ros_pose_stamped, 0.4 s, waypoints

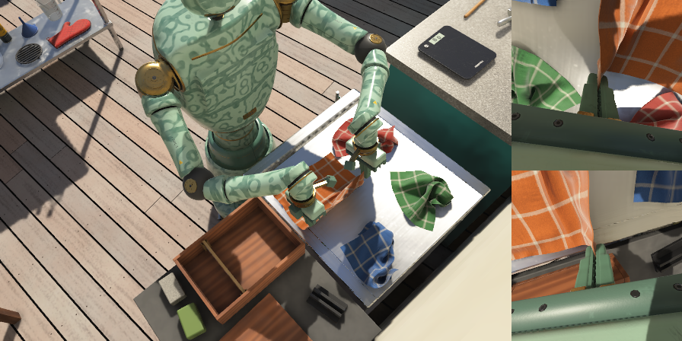R 600 -126 90, 21 1 -98, 98 1 21, 2. L 597 106 89, 20 0 -98, -98 -1 -20, 2. Base. Camera 901 -426 1177, -43 23 -87, 63 77 -10
right_pose: {position: {x: 0.6003, y: -0.1259, z: 0.0902}, orientation: {x: 0.700, y: 0.706, z: 0.078, w: 0.071}}
right_gripper: {position: 0.0018}
left_pose: {position: {x: 0.5970, y: 0.1060, z: 0.0886}, orientation: {x: -0.707, y: 0.700, z: -0.071, w: 0.069}}
left_gripper: {position: 0.0019}
base: {forward: 0.0000, left: 0.0000, turn_left: 0.000}

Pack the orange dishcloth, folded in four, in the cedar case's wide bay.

right_pose: {position: {x: 0.5586, y: -0.1262, z: 0.1077}, orientation: {x: 0.693, y: 0.698, z: 0.132, w: 0.124}}
right_gripper: {position: 0.0000}
left_pose: {position: {x: 0.5601, y: 0.1083, z: 0.1057}, orientation: {x: -0.699, y: 0.693, z: -0.123, w: 0.124}}
left_gripper: {position: 0.0004}
